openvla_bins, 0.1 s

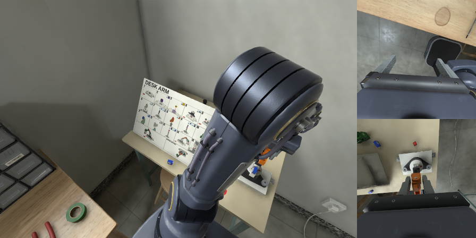R 317 124 593, 0 67 74, 81 43 -39, 31. L -444 580 121, 0 67 74, 41 -68 61, 110. Base. Camera 715, 0 -67 -74

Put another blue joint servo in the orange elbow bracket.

128 118 117 128 128 128 88 128 128 128 128 128 128 255 128 128 128
